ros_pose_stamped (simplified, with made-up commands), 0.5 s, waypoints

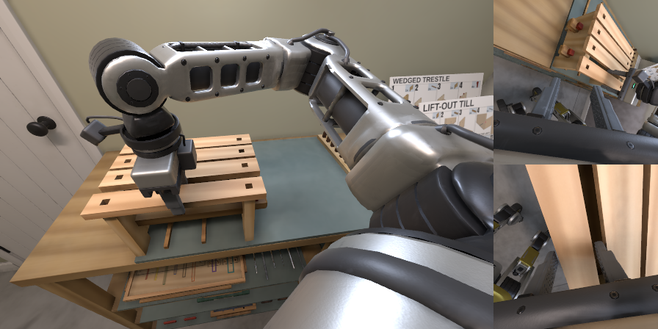R 355 -112 199, 9 -6 -99, 83 -54 11, 53. L 436 162 326, 13 -68 -72, -33 -72 62, 44. Base. Camera 104 -56 460, 57 -51 -64, -66 -75 0
right_pose: {position: {x: 0.3552, y: -0.1117, z: 0.1992}, orientation: {x: 0.877, y: 0.477, z: 0.028, w: 0.047}}
right_gripper: {position: 0.0534}
left_pose: {position: {x: 0.4364, y: 0.1620, z: 0.3264}, orientation: {x: 0.919, y: -0.131, z: 0.121, w: 0.352}}
left_gripper: {position: 0.0439}
base: {forward: 0.0000, left: 0.0000, turn_left: 0.000}

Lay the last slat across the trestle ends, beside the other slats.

right_pose: {position: {x: 0.3605, y: -0.1153, z: 0.2083}, orientation: {x: 0.875, y: 0.476, z: 0.044, w: 0.079}}
right_gripper: {position: 0.0529}
left_pose: {position: {x: 0.4365, y: 0.1621, z: 0.3266}, orientation: {x: 0.919, y: -0.131, z: 0.121, w: 0.352}}
